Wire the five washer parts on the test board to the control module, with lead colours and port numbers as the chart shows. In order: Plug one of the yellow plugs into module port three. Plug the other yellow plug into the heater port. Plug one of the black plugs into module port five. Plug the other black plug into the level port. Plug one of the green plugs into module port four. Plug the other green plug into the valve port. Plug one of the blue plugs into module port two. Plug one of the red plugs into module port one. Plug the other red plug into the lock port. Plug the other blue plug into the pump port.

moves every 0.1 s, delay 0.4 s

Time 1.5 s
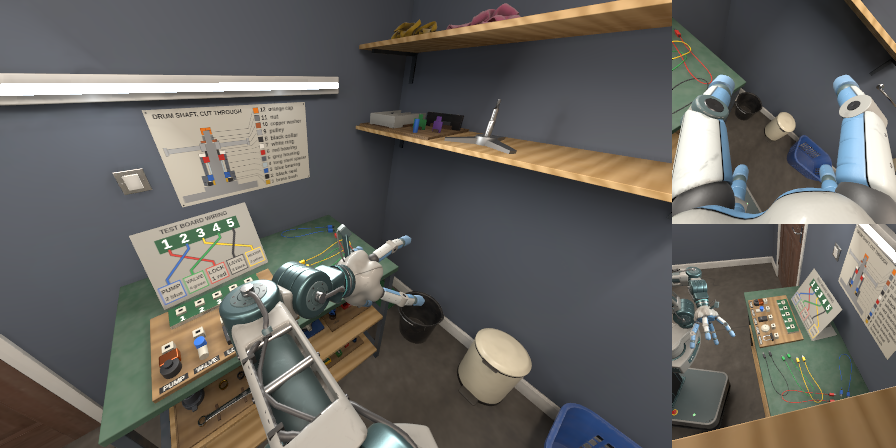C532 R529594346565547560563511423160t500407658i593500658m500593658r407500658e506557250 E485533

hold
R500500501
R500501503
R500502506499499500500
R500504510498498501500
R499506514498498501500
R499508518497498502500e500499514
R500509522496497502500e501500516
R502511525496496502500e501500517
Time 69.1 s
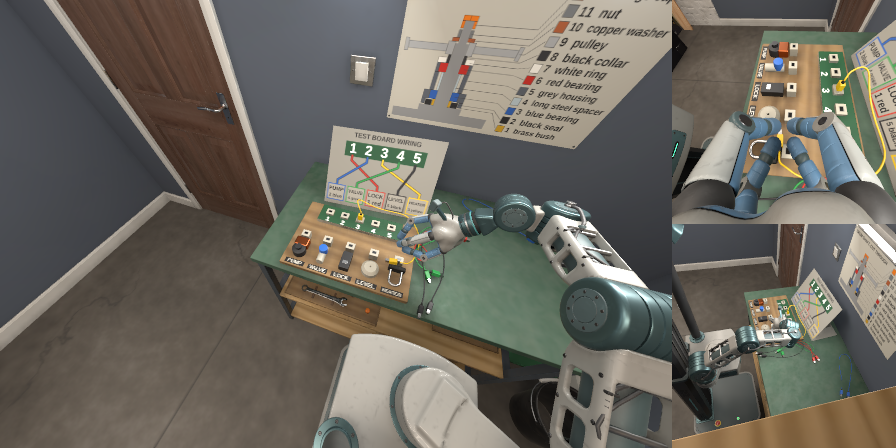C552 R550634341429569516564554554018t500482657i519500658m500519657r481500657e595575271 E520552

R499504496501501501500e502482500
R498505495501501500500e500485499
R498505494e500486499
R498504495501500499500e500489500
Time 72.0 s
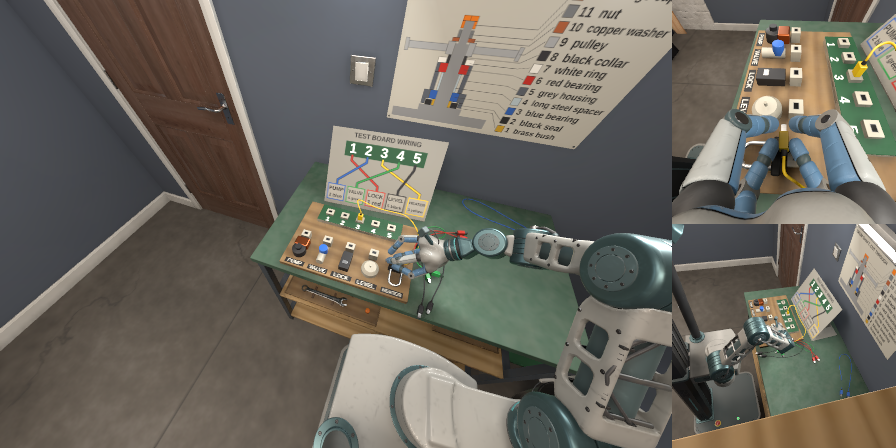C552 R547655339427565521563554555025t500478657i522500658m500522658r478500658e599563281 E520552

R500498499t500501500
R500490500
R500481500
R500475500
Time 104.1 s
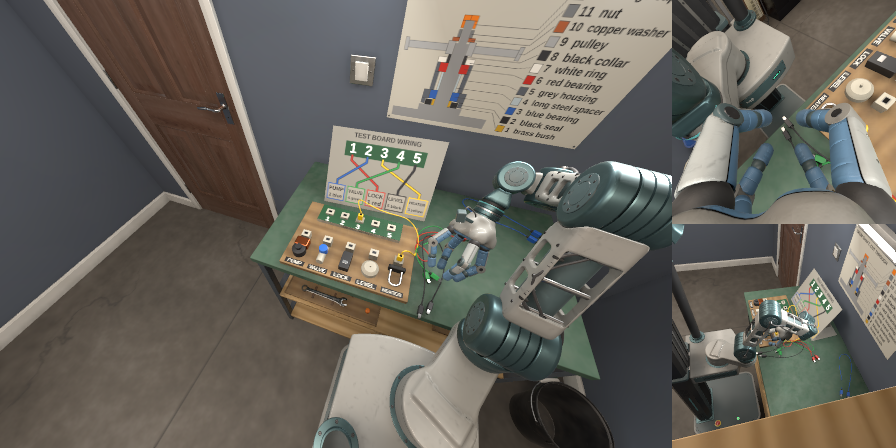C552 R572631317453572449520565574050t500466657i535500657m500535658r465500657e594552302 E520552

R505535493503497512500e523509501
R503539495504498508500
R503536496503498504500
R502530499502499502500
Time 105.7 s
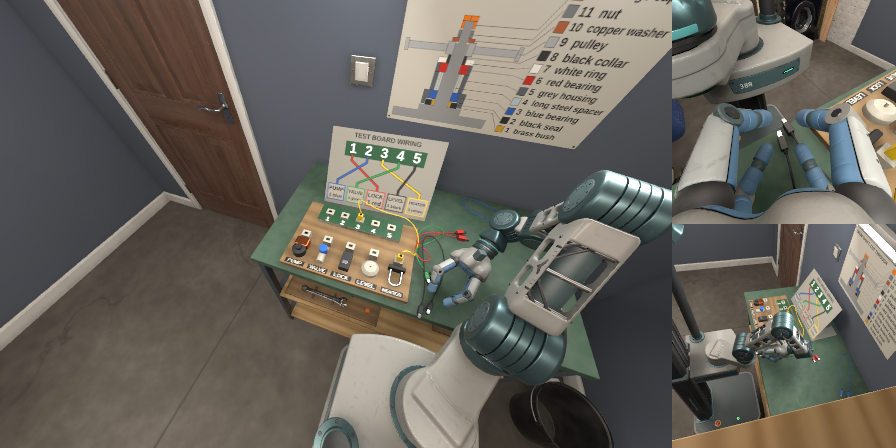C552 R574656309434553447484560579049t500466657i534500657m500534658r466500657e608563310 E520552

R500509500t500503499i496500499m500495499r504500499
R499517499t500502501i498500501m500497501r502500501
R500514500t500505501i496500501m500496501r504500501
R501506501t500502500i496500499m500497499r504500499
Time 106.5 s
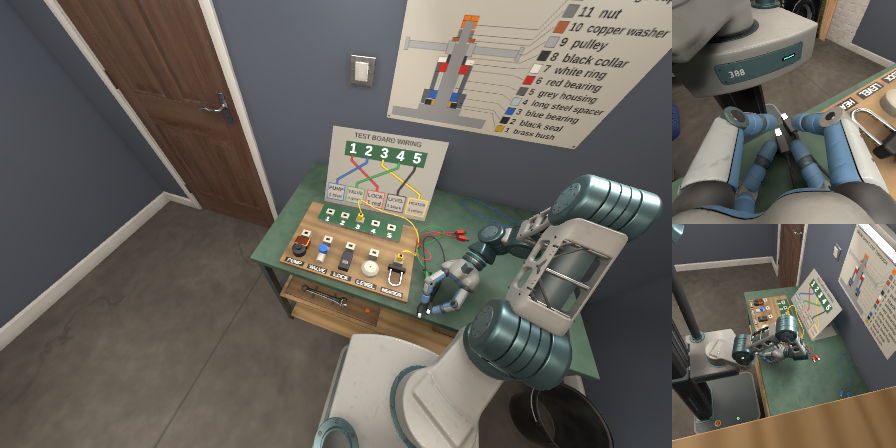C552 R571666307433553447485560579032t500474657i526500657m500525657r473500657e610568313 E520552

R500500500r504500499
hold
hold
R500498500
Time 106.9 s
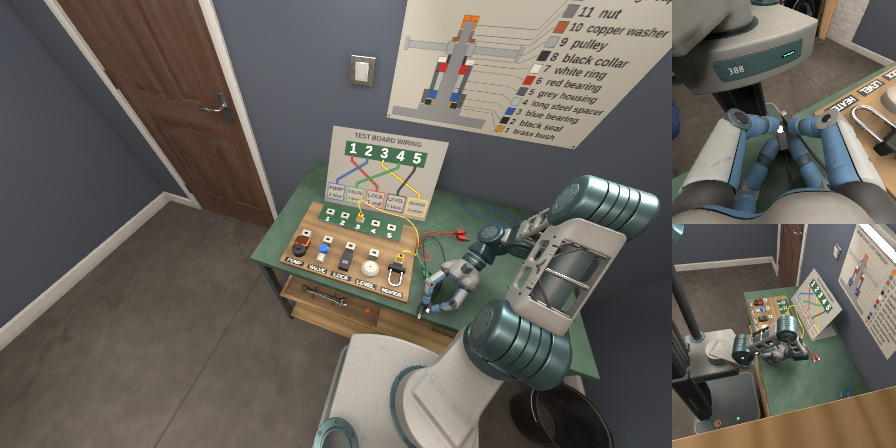C552 R571666307434553447485560579022t500479656i519500655m500520656r478500656e610569314 E520552

R500490500t500501500
R500481500
R500475499
R500474499
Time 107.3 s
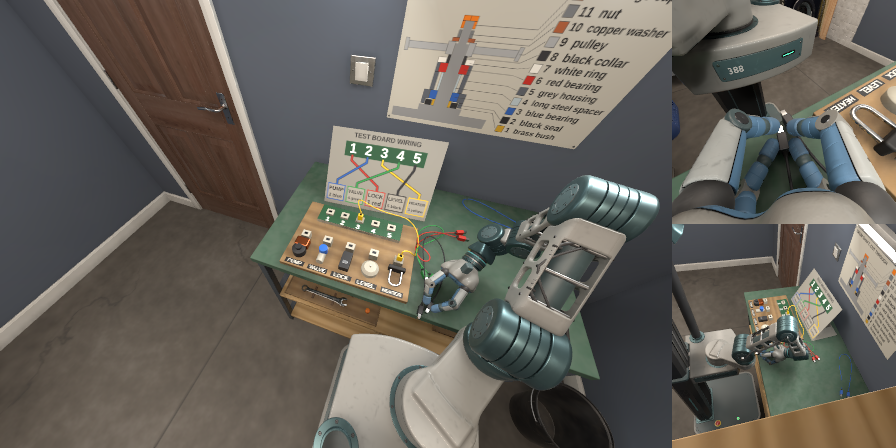C552 R571666307434553447485560579022t500480656i518500655m500521656r478500656e610569314 E520552

R500484500
R500495500
hold
R500500500
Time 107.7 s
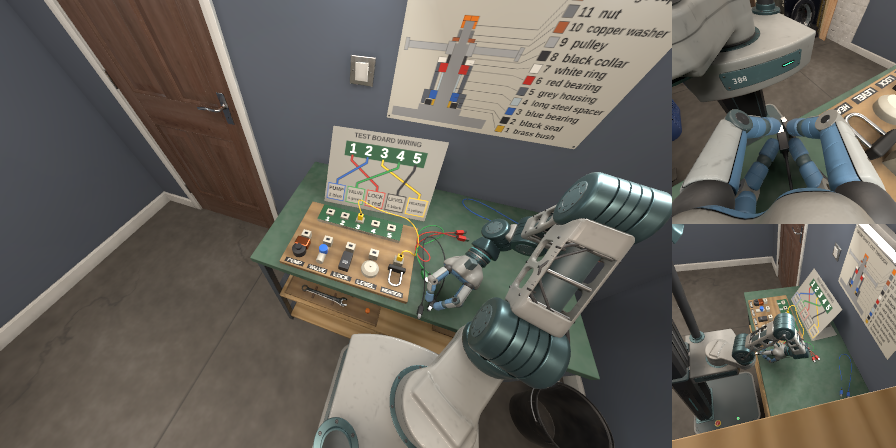C552 R571659307434553447485560579021t500480656i518500655m500521656r478500656e608564310 E520552

hold
hold
hold
hold
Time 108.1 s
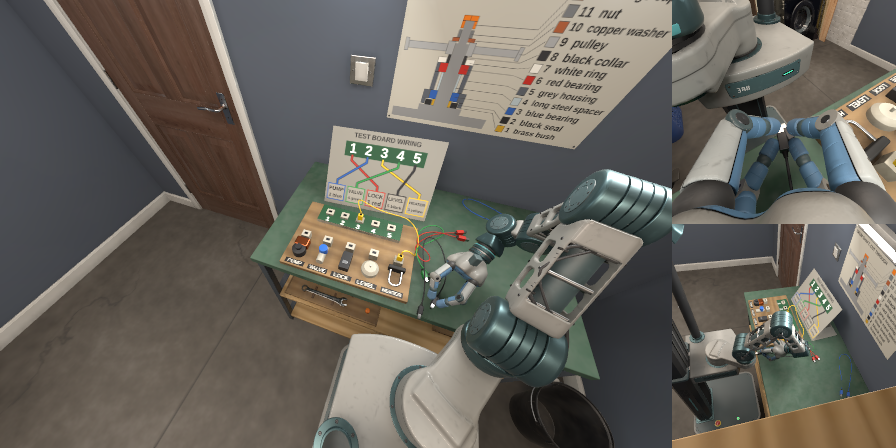C552 R571655307434553447485560579021t500480656i518500655m500521656r478500656e607561308 E520552

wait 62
R498488504500501495500
R497476508500502489500
R494468511500504484500
R493465513499505480500
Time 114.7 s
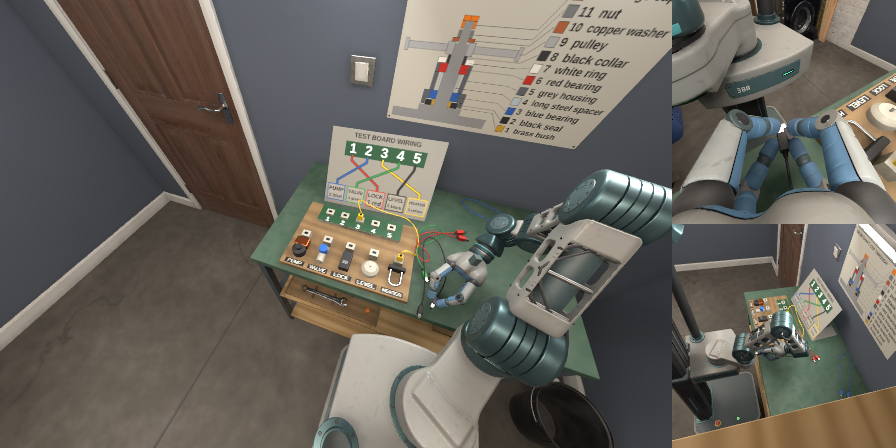C552 R571655307434553447485560579021t500480656i518500655m500521656r478500656e607562309 E520552

R492465517500507477500
R490468522501508476500
R488474527501508476500
R487481532501508477500
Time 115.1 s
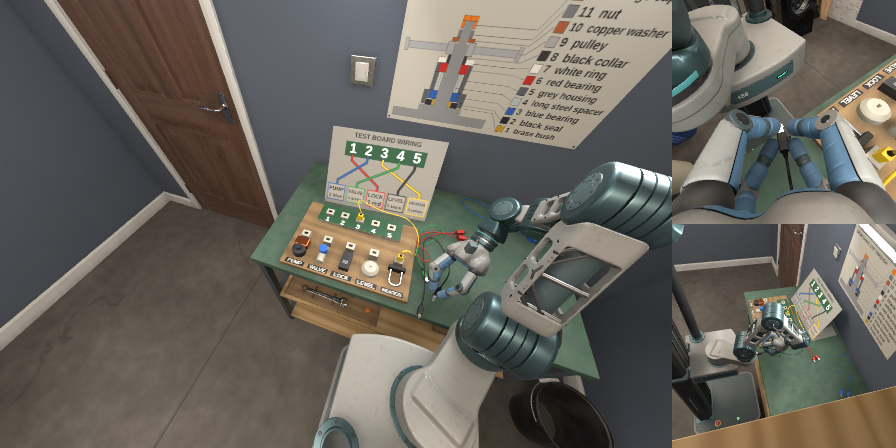C552 R570645311442565450500561579021t500481656i518500655m500521656r478500656e598553303 E520552

R485489536503509477500
R485494537504510477500
R485497537505510477500
R484499538506510477500
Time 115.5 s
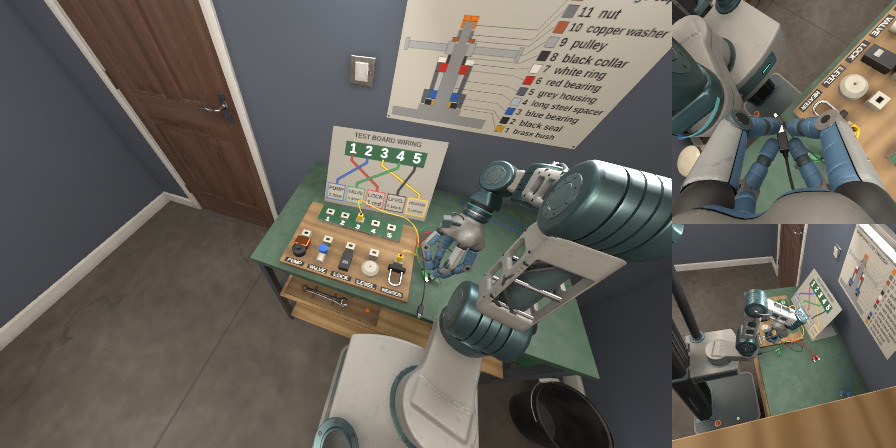C552 R566633321464583457530554578021t500481656i518500655m500521656r478500656e578546294 E520552

R484500538508510478500
R484500538509510478500
R485500538509511478500
R484501538510511478500
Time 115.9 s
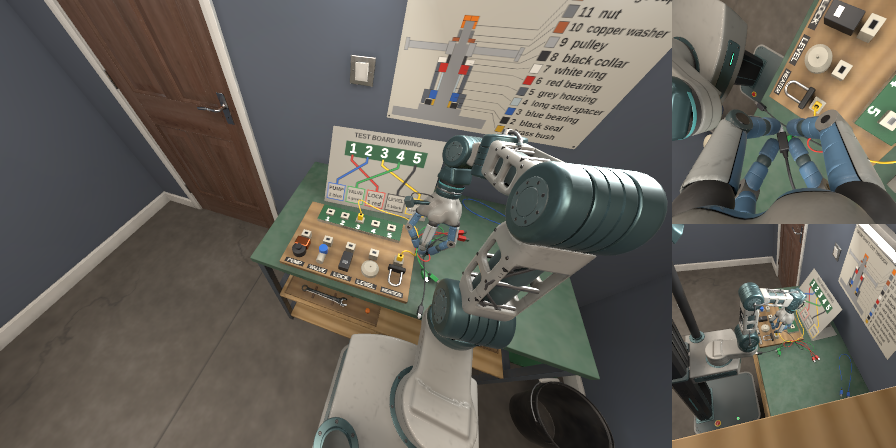C552 R561631337488593465557535574021t500481656i518500655m500521656r478500656e567545294 E520552

R483504537511510478500
R484509535512509478500
R485516532512509478500
R488522529513509478500
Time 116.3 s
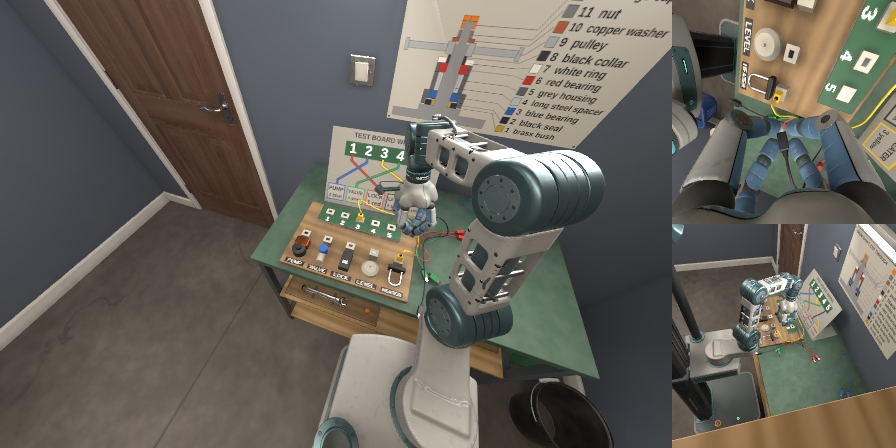C552 R555631354513596476575506565021t500481656i518500655m500521656r478500656e560546301 E520552

R490526524513509480500
R492527519512507483500
R495526514508504488500
R498523509505502493500
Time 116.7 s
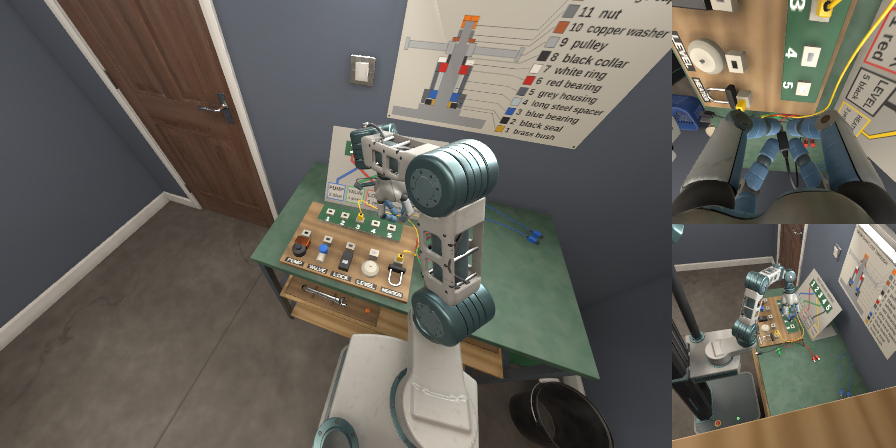C552 R549636369539591488581473551021t500481656i518500655m500521656r478500656e542553316 E520552

R500514505
R501505501
R500501500
R500500500
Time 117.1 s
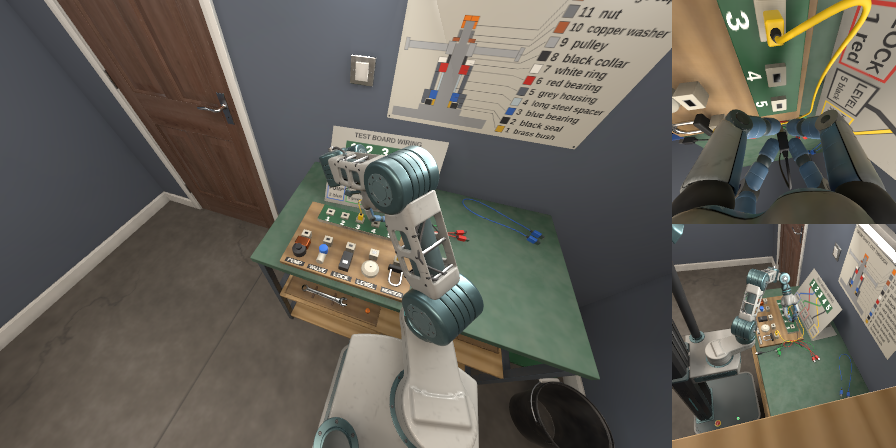C552 R547646377556583495577449538021t500481656i518500655m500521656r478500656e527562325 E520552

hold
hold
hold
R500500500
hold
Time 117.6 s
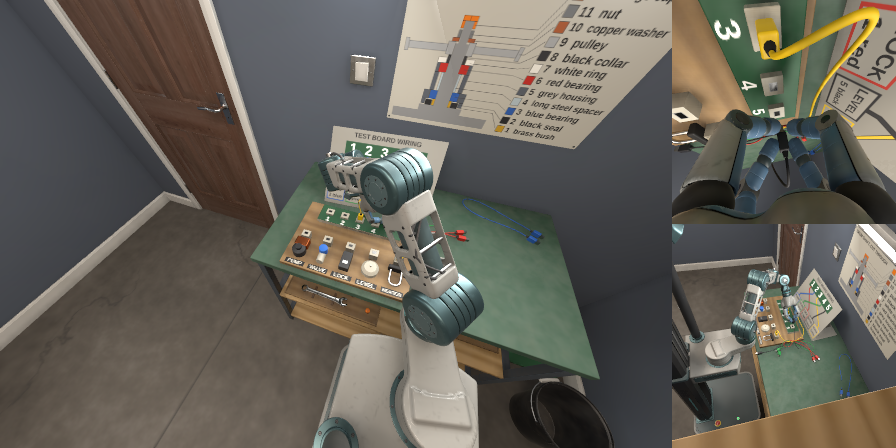C552 R546649377557582496577448537021t500481656i518500655m500521656r478500656e526564326 E520552

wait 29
R500501500500500499500
R500505499500500498500
R500510499499499496500
R500512500
R499511500499500498500
R500508500500500499500
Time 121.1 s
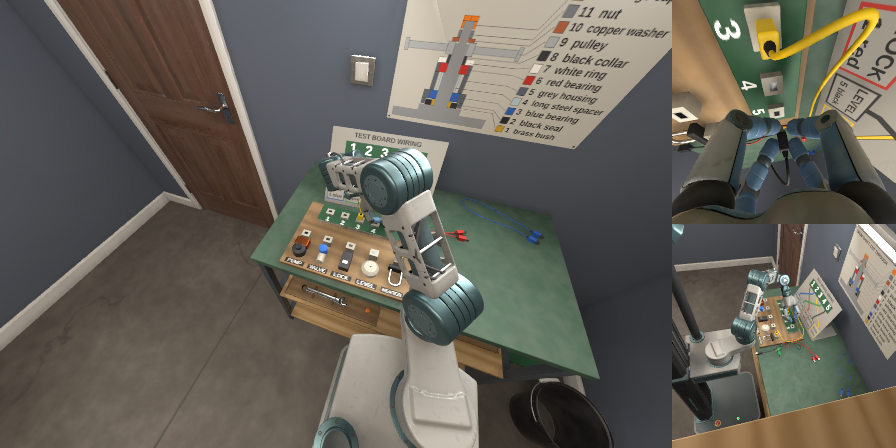C552 R546649377558582496577448537021t500481656i518500655m500521656r478500656e525564326 E520552

R500506500
R500506500
R501507500
R500505500
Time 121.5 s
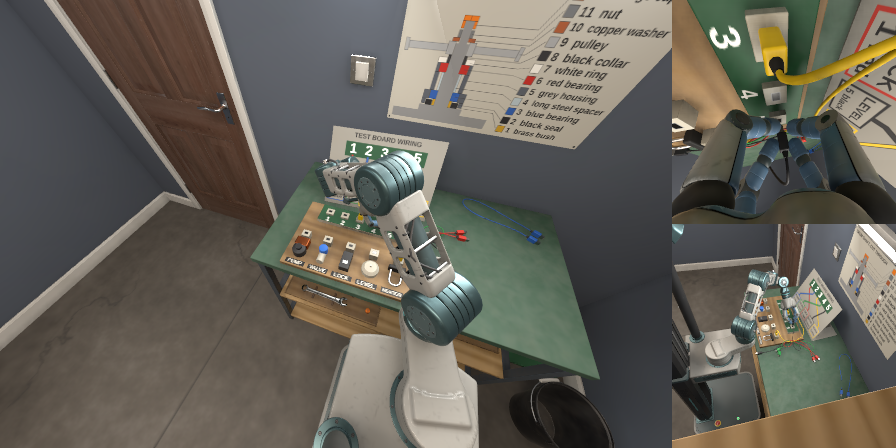C552 R546653377561579496574445539021t500481656i518500655m500521656r478500656e523567328 E520552

hold
hold
hold
hold
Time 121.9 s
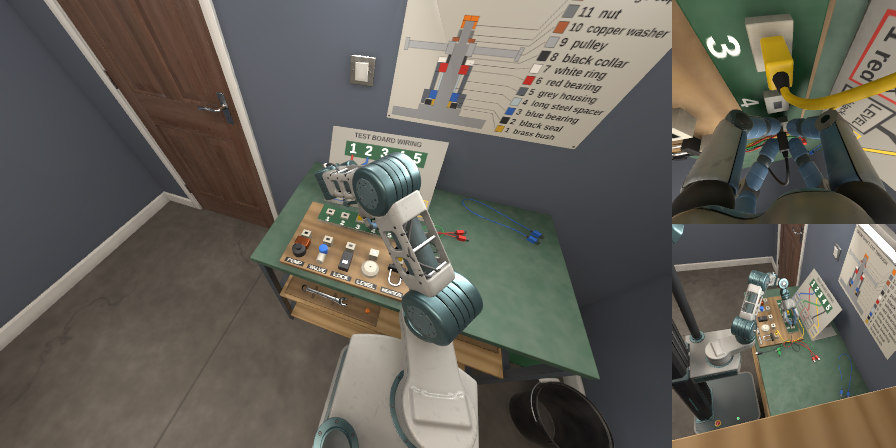C552 R546656377561579496574444538021t500481656i518500655m500521656r478500656e523568329 E520552

hold
hold
hold
hold
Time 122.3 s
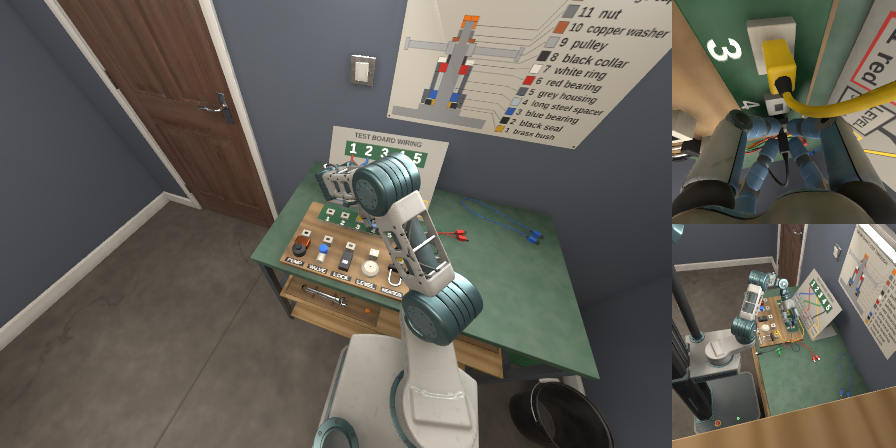C552 R546657377561579496574445539021t500481656i518500655m500521656r478500656e522568329 E520552

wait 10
R501501500499500500500t500502499i497500499m500493497r507500497
R501501501t500508496i487500494m500484492r516500492
R501501501t500515492i478500487m500474485r526500485
R501502501t500514492i478500486m500472483r528500483
R501504501499500501500i486500490
R500505501t500503498i495500497m500481489r520500489
R500505501t500496502i504500502m500490495r512500495
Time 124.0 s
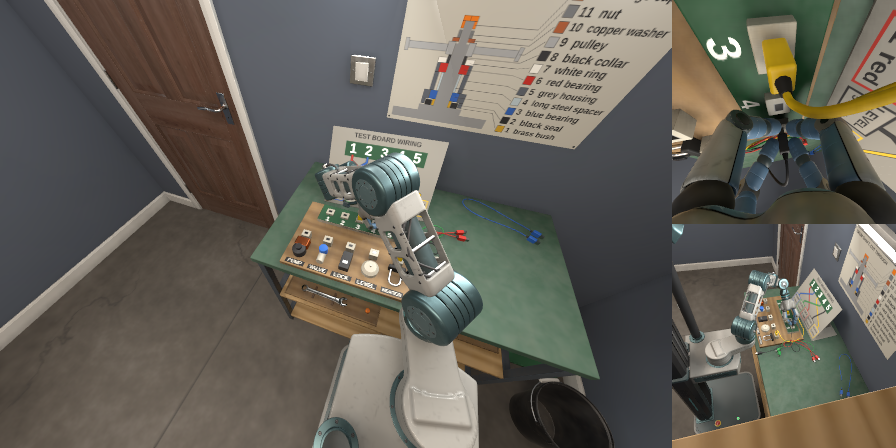C552 R546657377562579495574445539018t500483654i515500653m500519656r479500656e522568330 E520552

R500504501t500490504i512500505m500499499r502500499
Rt500490504i514500506m500501500r500500501
Rt500496502i506500503m500495498r506500498
Rt500507497i489500494m500482491r518500491
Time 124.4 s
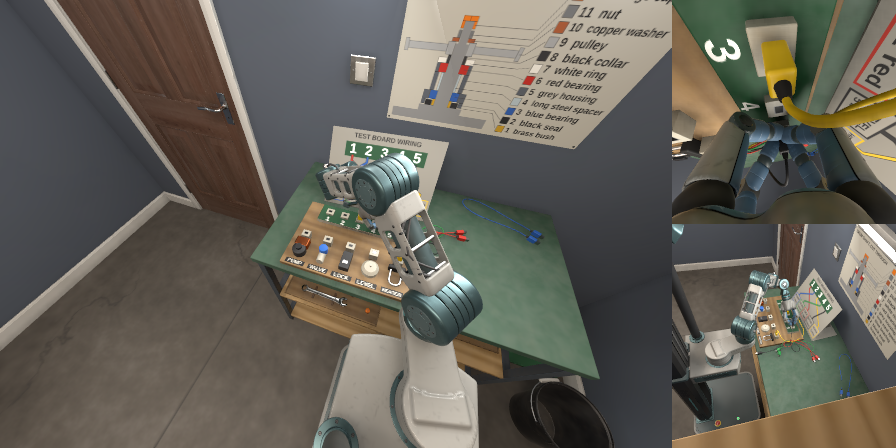C552 R547658377561579494574446539010t500489651i507500649m500518655r480500655e522569330 E520552

Rt500515492i475500485m500472483r529500483
Rr528500483
Rt500508495i487500491
Rt500502499i496500498m500481490r520500489
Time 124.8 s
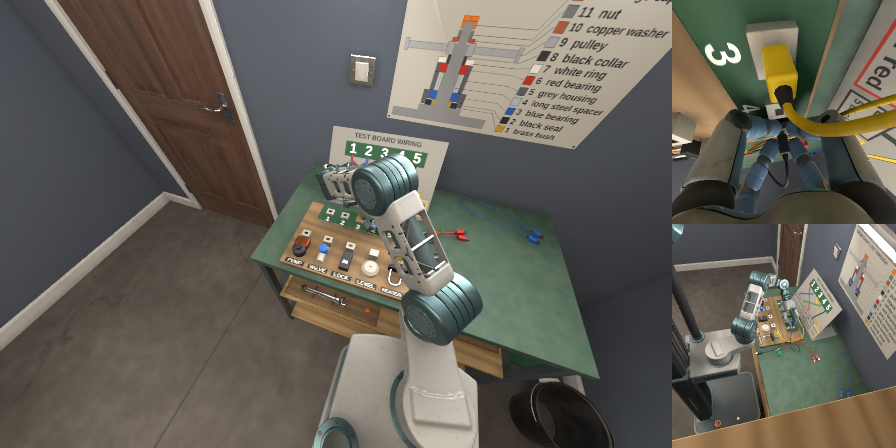C552 R546658377561579494574446539020t500482654i518500654m500520656r478500656e522569331 E520552

Rt500496502i505500502m500490495r512500495
Rt500490504i513500506m500499499r503500499
Rt500490504i514500506m500501500r501500500
Rt500497502i505500503m500494498r507500497
Rt500507497i488500494m500481491r519500490
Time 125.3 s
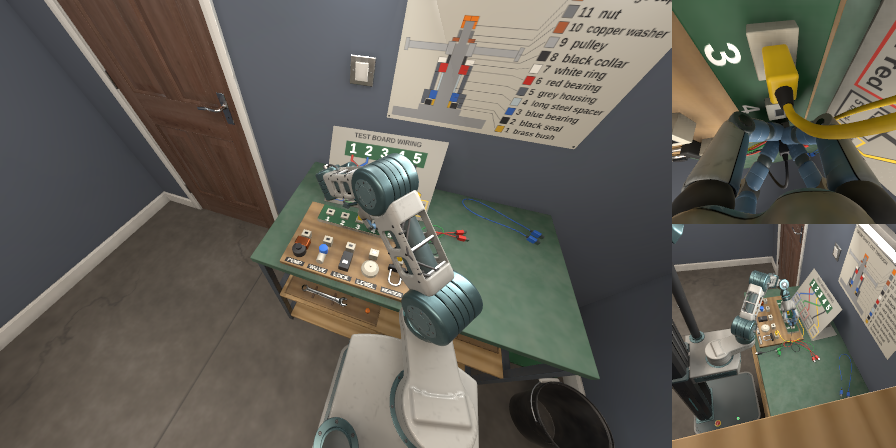C552 R546658377561579494574446539010t500488651i506500649m500518655r480500655e522569331 E520552

Rt500514492i475500485m500472483r529500483
Rt500513492i479500486
Rt500508496i487500492
Rt500503499i494500497m500479488r523500488
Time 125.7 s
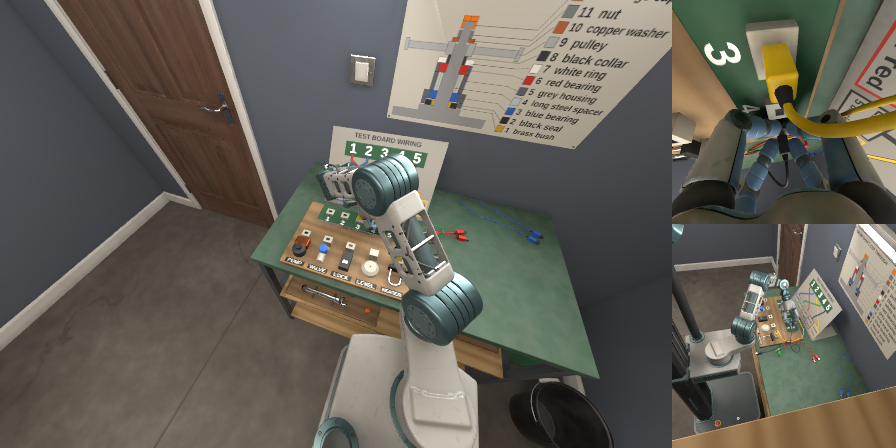C552 R546658377561579494574446539020t500481654i518500654m500520656r478500656e522569331 E520552

Rt500497501i503500501m500487493r514500493
Rt500492504i511500505m500496498r506500498
Rt500489505i515500507m500501501r500500501
Rt500492504i511500505m500499500r502500500
Rt500502499i494500497m500487493r515500493
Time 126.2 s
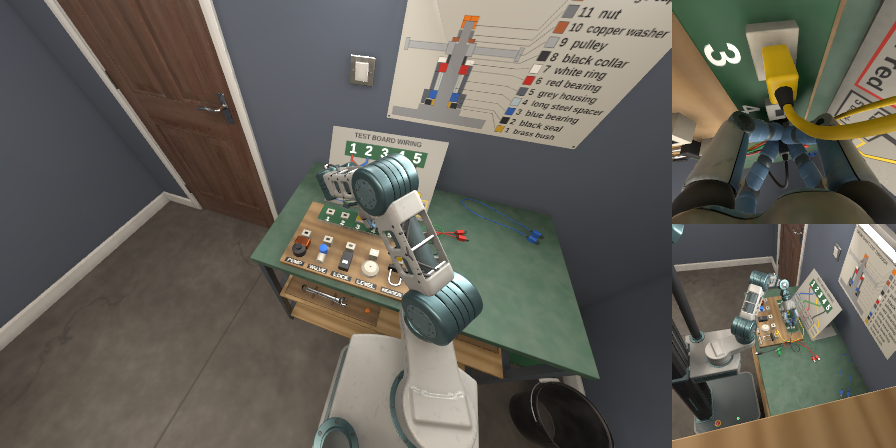C552 R546658377561579494574446539011t500488652i507500649m500517655r480500655e522569331 E520552

Rt500512493i478500487m500475485r526500485
Rt500514492i475500485m500472483r529500483
Rt500510495i485500490m500476485r526500485
R501500501t500499501i501500500m500487493r515500493
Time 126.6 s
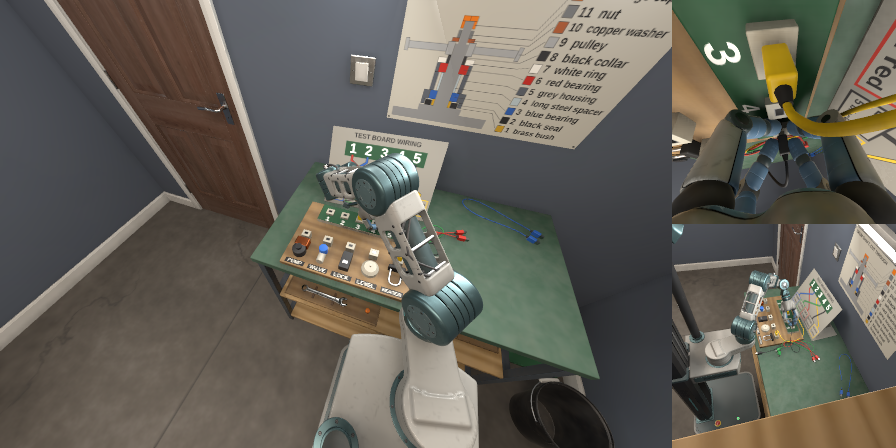C552 R546658377561579494574446539019t500481655i519500655m500520656r478500656e522569331 E520552

R502497500501499504500t500488505i515500507m500502500r501500500
R504493499501498513500t500484506i521500509m500509503r494500502
R507488498501498520500m500509503r494500502e551473479
R509486497501499522500m500508502r494500501
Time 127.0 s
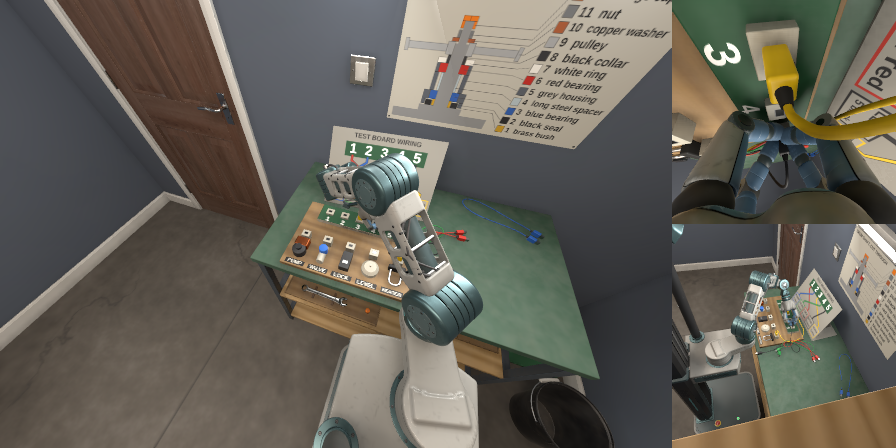C552 R546658377561579494574446539010t500488651i506500648m500517655r480500656e522569331 E520552

R509487497502498523500t500499501m500504501
R507487498502498524500m500501500r499500500
R507487497501498524500r501500500
R508487497501498523500m500499500
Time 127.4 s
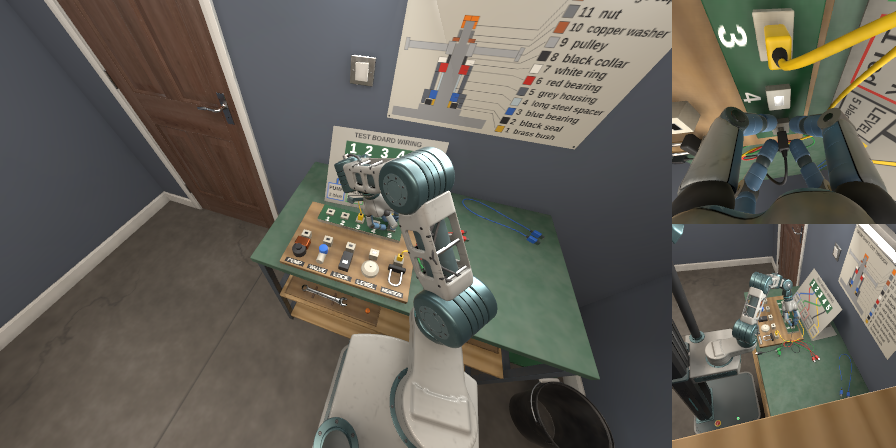C552 R548656377545589496582461541033t500473657i524500656m500525657r475500657e534562325 E520552

R506490497501498519500t500511500i490500501m500488500r511500500
R504495498501499511500t500513500i489500501m500487500r512500500
Rt500513500i488500500m500487500r513500500
R500501501t500504498i495500498m500494498r505500498
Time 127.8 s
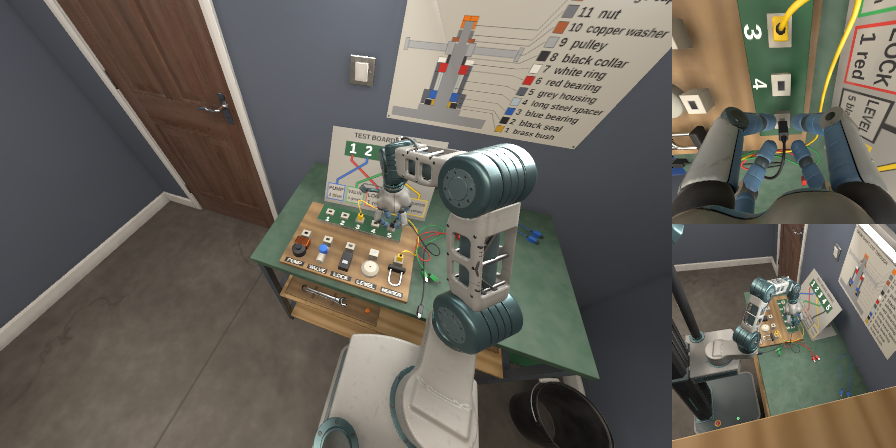C552 R550651376514599500589488543036t500473658i527500657m500527658r473500658e555554315 E520552

R501503501t500509495i485500493m500485493r514500493
R501505500t500503499i496500498m500495498r504500498
R500506500t500507498i490500496m500490495r510500496
R499508499t500503499i496500498m500494497r506500498
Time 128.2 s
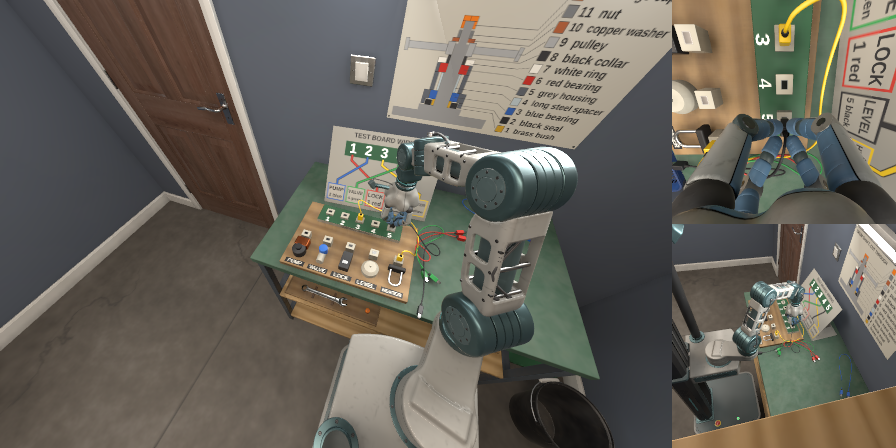C552 R551649375501600501590499544011t500486658i516500658m500515658r485500658e564552311 E520552

R499510500t500504498i494500497m500493497
R499511500t500504498i494500497m500492497r507500497
R499511500t500505498i492500496m500491496r509500496
R500510499t500506497i491500495m500490495
